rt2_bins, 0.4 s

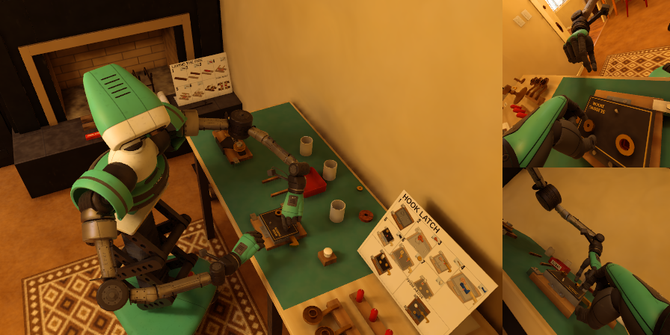R 509 -9 77, 25 69 -68, 23 65 73, 20, tips 15 22 124, 15 71 125, 6 43 74, -10 40 66, -21 40 59. L 582 132 62, -1 7 -100, -8 99 7, 17, tips 16 -28 124, 14 -74 126, 7 -45 63, -10 -43 56, -22 -42 51. Base. Camera 900 -960 1389, -29 68 -68, 93 36 -3

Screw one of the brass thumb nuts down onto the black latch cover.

0 128 128 128 128 128 128 203 128 128 128 128 128 128 128 128 128 128 128 128 128 128 128 127 132 129 140 129 130 145 127 142 128 128 111 128 128 129 135 128 131 133 128 130 132 128 128 128
